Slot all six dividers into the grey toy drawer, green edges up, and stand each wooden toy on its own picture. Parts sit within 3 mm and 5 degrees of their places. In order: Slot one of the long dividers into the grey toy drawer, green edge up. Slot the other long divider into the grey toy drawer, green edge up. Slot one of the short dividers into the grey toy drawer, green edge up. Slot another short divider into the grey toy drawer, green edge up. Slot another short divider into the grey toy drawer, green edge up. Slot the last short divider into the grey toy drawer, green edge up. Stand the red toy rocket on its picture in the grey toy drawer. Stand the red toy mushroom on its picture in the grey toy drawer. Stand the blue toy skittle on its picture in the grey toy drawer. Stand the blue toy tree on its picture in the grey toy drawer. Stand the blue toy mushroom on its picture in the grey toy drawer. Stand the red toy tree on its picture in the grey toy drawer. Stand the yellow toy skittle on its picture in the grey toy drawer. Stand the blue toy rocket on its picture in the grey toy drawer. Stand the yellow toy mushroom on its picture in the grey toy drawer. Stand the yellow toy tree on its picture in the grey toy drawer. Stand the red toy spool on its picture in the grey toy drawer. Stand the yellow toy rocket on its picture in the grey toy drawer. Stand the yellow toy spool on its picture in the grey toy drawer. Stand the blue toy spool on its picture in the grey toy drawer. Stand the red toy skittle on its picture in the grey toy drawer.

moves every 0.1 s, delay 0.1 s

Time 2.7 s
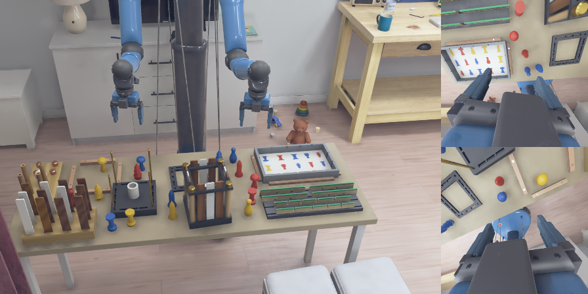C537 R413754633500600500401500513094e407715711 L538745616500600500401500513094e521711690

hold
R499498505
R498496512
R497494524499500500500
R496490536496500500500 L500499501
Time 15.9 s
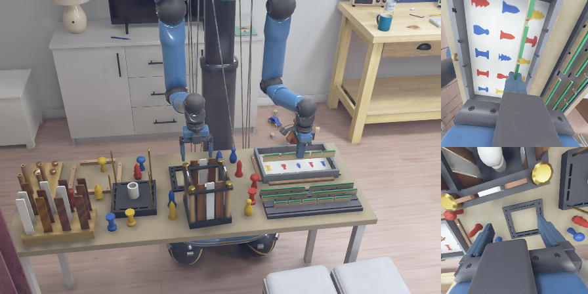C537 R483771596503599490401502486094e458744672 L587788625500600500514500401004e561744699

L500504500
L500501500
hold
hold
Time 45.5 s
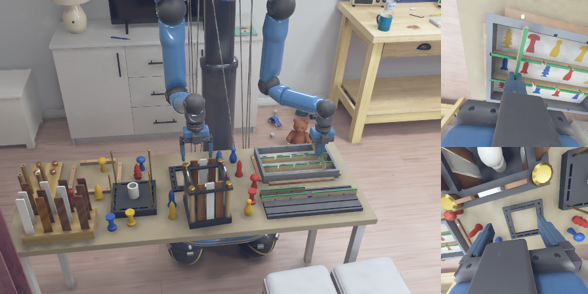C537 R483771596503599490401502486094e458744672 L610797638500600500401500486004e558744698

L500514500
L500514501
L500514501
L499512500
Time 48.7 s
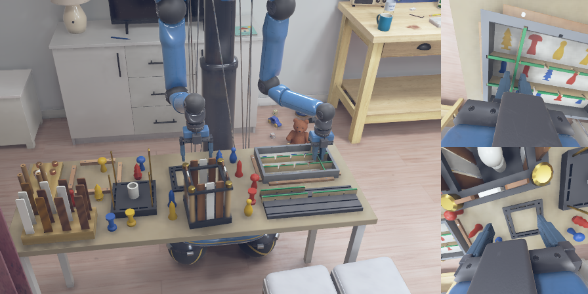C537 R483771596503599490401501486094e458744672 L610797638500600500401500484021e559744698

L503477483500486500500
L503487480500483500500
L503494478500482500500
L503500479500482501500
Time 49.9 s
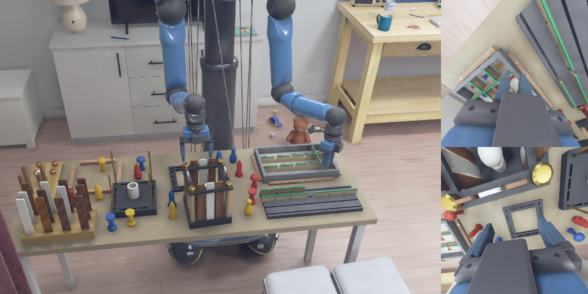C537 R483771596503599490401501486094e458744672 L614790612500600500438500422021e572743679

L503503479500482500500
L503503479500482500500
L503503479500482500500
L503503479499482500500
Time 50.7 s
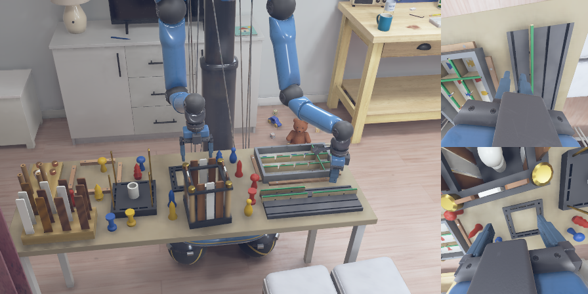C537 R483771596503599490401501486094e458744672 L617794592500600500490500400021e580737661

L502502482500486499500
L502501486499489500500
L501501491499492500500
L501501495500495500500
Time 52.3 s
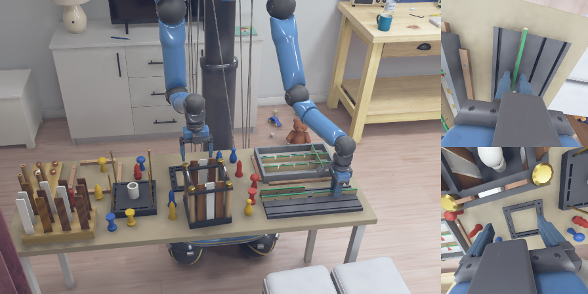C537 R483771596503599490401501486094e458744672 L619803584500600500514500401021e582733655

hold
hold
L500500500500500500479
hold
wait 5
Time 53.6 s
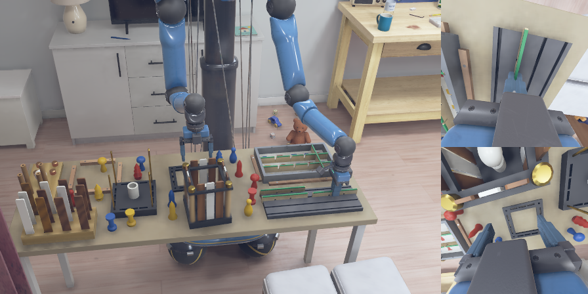C537 R483771596503599490401501486094e458744672 L619803584500600500514500401004e583733654

hold
L500499500
L500498500
L500494500
L500487500
L499474502500501500500
L498460505500504500500
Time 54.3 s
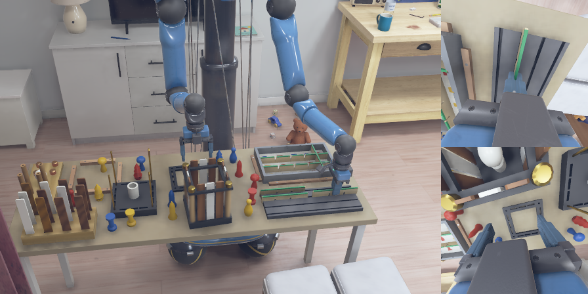C537 R483771596503599490401501486094e458744672 L619799584500600500514500401004e582734655

L496457510500509500500
L494465516500514500500
L492478521501517501500
L491489523501518501500
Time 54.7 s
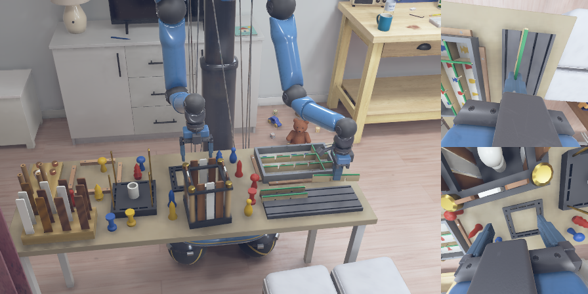C537 R483771596503599490401502486094e458744672 L617784588501600499501499400004e580736659

L492497522500519500500
L492501522500519500500
L491502522501519500500
L491502522501519500500
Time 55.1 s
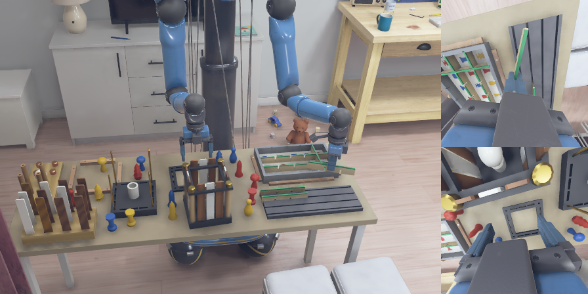C537 R483771596503599490401501486094e458744672 L613781599500600500470500405004e575740669

L491503522500518500500
L492503522500518500500
L492503522500519500500
L491503522500519500500
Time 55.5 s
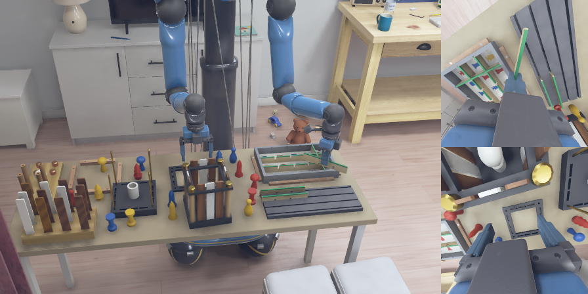C537 R483771596503599490401502486094e458744672 L609783609500600500444500417004e571743678

L491503522500519500500
L491502521501519500500
L492502521501518500500
L492503522500518500500
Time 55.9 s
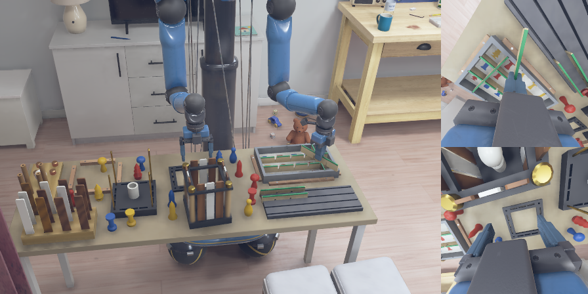C537 R483771596503599490401502486094e458744672 L605784618500600500422500437004e566744687

L492503522500519500500
L491503522500519500500
L491504521500518500500
L491505521500518500500
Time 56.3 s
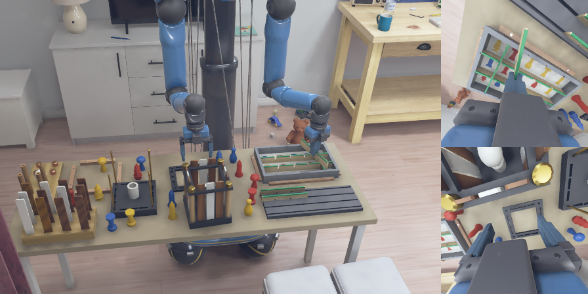C537 R483771596503599490401501486094e458744672 L601785626500600500409500458004e562744694

L493506519501517500500
L494507515501513500500
L496508510500508500500
L498509506500505500500
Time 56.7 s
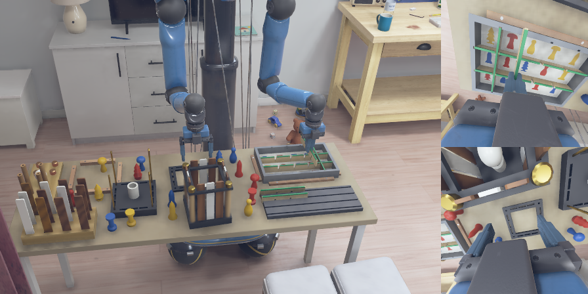C537 R483771596503599490401502486094e458744672 L598788635500600500402500482004e558744702

L499508503
L500505500
hold
hold
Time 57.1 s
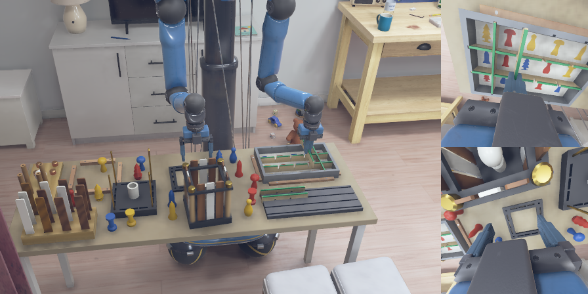C537 R483771596503599490401501486094e458744672 L597791636500600500401500486004e556744704

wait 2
L500503500
L500505500
L499506500
L499505499
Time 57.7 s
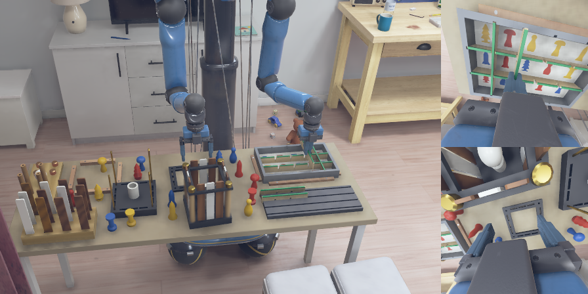C537 R483771596503599490401501486094e458744672 L597793636500600500401500486004e556743704

L500505499
L500504500
L500504500
L500504500
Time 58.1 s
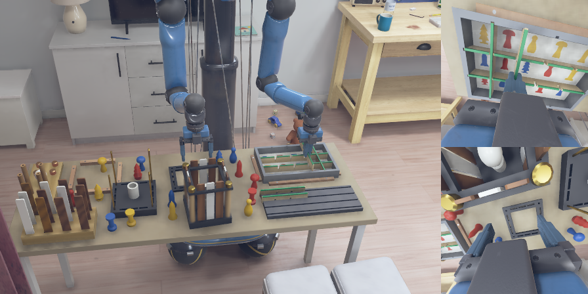C537 R483771596503599490401502486094e458744672 L597795636500600500401500486004e556743704

hold
hold
hold
hold
L500504501
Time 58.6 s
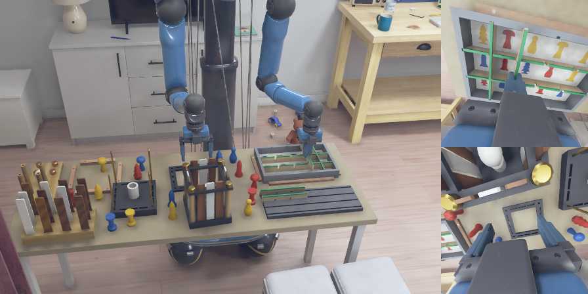C537 R483771596503599490401502486094e458744672 L597796636500600500401500486004e556743704

L500509501
L500512501
L500513500
L500514500
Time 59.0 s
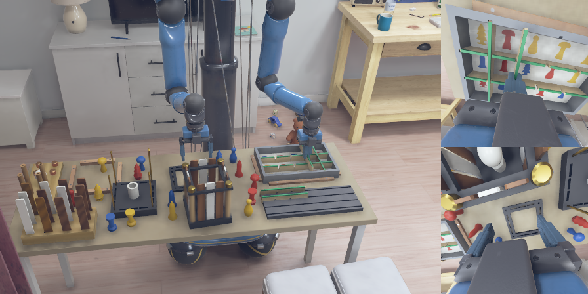C537 R483771596503599490401502486094e458744672 L597799636500600500401500486004e556743704

L500515500
L500516501
L500512501
L500506501500500500500
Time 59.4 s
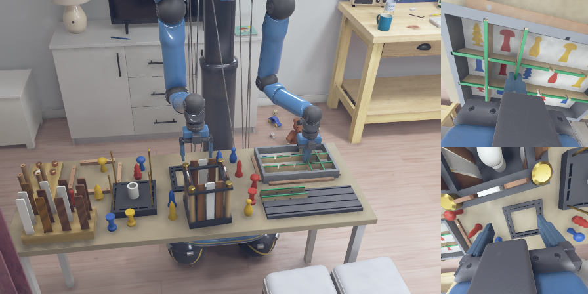C537 R483771596503599490401502486094e458744672 L597803636500600500401500486004e556743704

hold
hold
L501500500
hold
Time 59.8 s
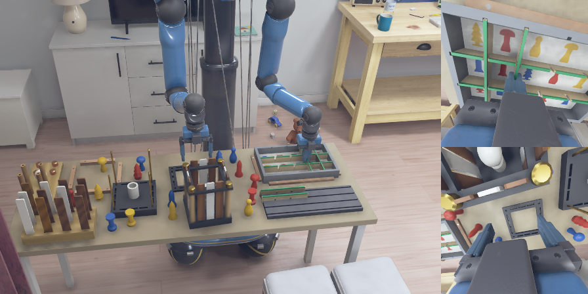C537 R483771596503599490401502486094e458744672 L597803636500600500401500486004e556743704

hold
L500500500
L500500500500500500517
hold
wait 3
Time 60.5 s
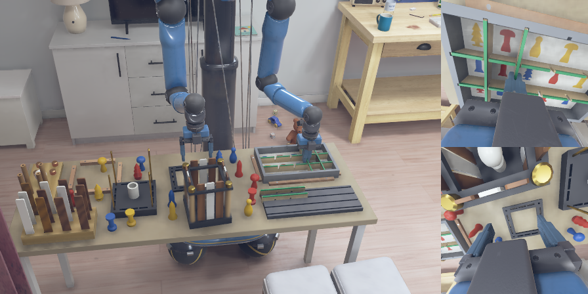C537 R483771596503599490401502486094e458744672 L597803636500600500401500486008e556743704

hold
L500500500
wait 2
L500501500
L499502501
L499496501
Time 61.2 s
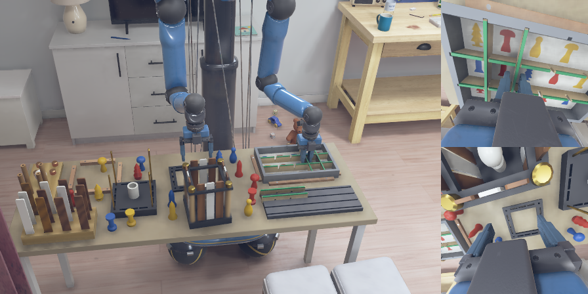C537 R483771596503599490401502486094e458744672 L597803636500600500401500486021e556743704

L500488500
L499476496500503500500
L496466492500506500500
L493469486500510500500
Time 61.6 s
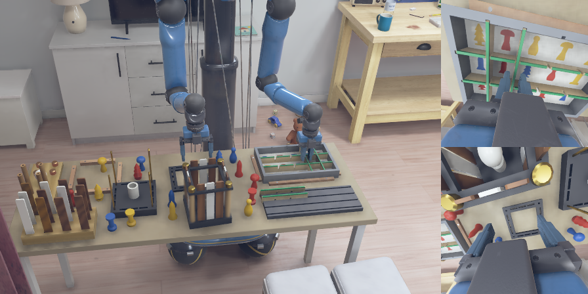C537 R483771596503599490401501486094e458744672 L597796635500600500401500489021e557744703

L490479481500515500500
L488490478501517500500
L488496477500518500500
L489500477500518501500
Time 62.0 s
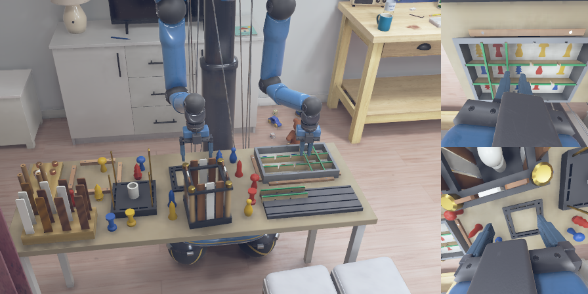C537 R483771596503599490401501486094e458744672 L593788628501600500400501508021e560744699

L489503477500518501500
L489503477500518500500
L488503477500517500500
L488503477500517500500
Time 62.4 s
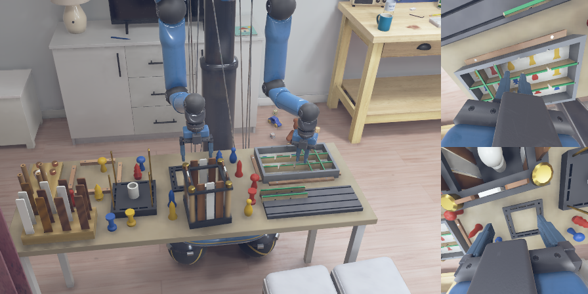C537 R483771596503599490401501486094e458744672 L588789616500600500408500538021e564744690

L488503477499518500500
L489504477499518500500
L489504477500518501500
L488503477500518501500
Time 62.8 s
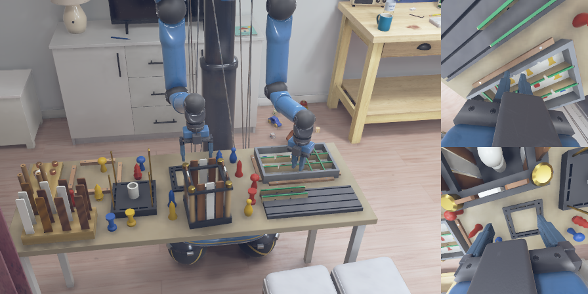C537 R483771596503599490401501486094e458744672 L583791607500600500419500559021e565744684

L488503477500518500500
L489503477500517500500
L489503478499517500500
L488503478499518500500
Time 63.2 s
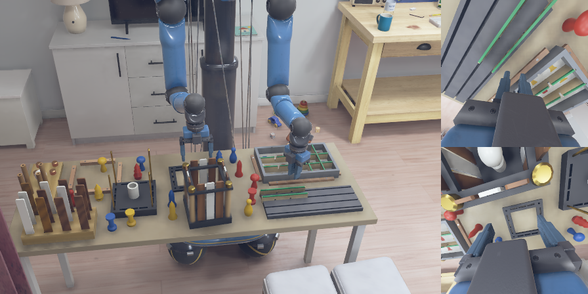C537 R483771596503599490401501486094e458744672 L578792597500600501438499579021e566742675

L488503477500518500500
L489503477500517500500
L489503477500517500500
L490503479500516500500
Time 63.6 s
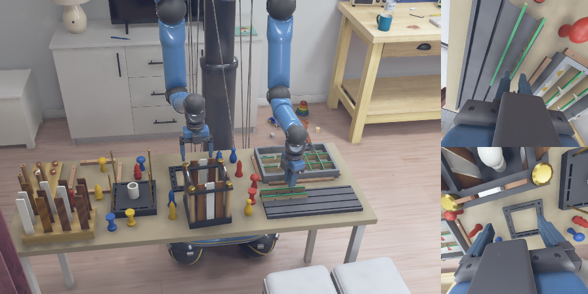C537 R483771596503599490401501486094e458744672 L573794585500600500465500594021e565739663

L491502482499514500500
L493501487499511500500
L495500492500507500500
L497501496500504501500
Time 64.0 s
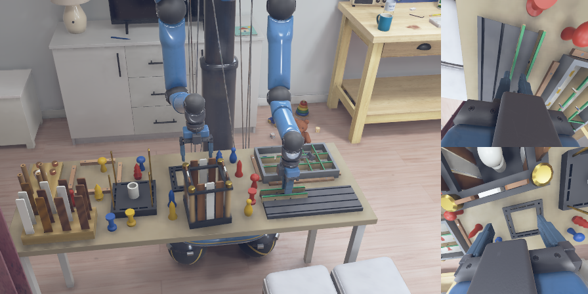C537 R483771596503599490401501486094e458744672 L569795578500600500484500599021e565737657

L499500498
L500500499
hold
hold
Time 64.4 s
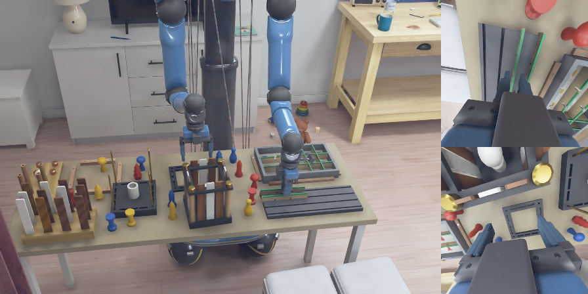C537 R483771596503599490401501486094e458744672 L569795577499600500486500599021e565737657

L500505500
L500511500
L500516500
L500518500
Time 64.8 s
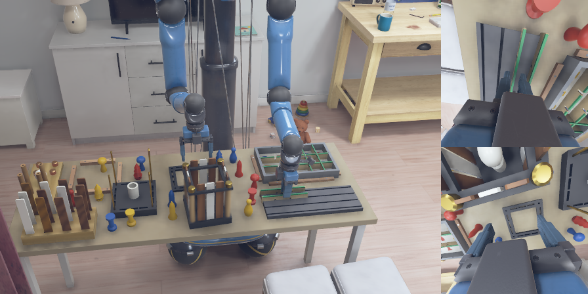C537 R483771596503599490401502486094e458744672 L569799577499600500486500599021e565737657

L500513500
L500506500
hold
hold
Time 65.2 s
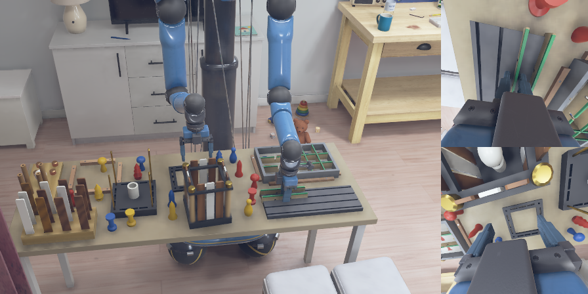C537 R483771596503599490401502486094e458744672 L569803577499600500486500599021e565736656

hold
L500500501500500499479
hold
L500499500500500500500
L500499500
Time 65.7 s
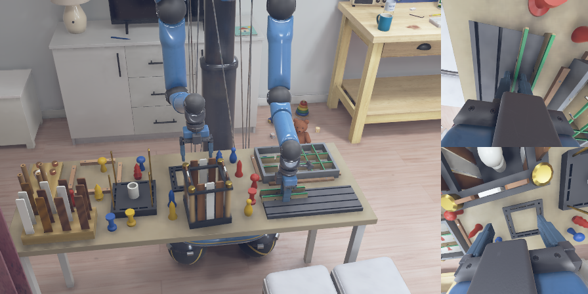C537 R483771596503599490401502486094e458744672 L569803577500600500486500599020e565737656

hold
hold
L500500500
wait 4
L500499500
L500494500
